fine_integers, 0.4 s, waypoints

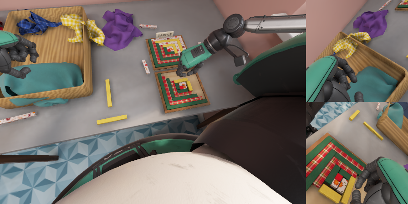R 313 -318 48, 0 -2 -100, 23 97 -2, 0, tips 18 37 107, 19 55 107, 7 44 71, -10 40 63, -21 39 57. L 467 153 174, 0 -1 -100, -83 56 -1, 9, tips 18 -29 107, 18 -64 108, 7 -43 74, -10 -41 66, -21 -39 60. Base. Head -27 61. Camera 108 -31 492, 32 -23 -92, -46 -89 6
31303,-31796,4785,3663,31195,-319,0,1790,3701,10662,1891,5482,10715,653,4358,7127,-959,4004,6344,-2111,3938,5739,46688,15278,17394,-14780,27714,-138,942,1770,-2949,10651,1789,-6433,10752,666,-4348,7371,-1018,-4055,6570,-2112,-3878,5983,0,0,0,-4781,10577

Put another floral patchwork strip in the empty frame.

42705,-20671,3477,3030,31308,-349,844,1751,3025,10634,1741,6344,10797,653,4302,7370,-958,4004,6592,-2114,3934,5928,46736,15288,17359,-14783,27724,-138,953,1766,-2952,10650,1790,-6430,10746,666,-4351,7383,-1030,-4033,6476,-2083,-3869,5992,7,0,0,-4780,10568
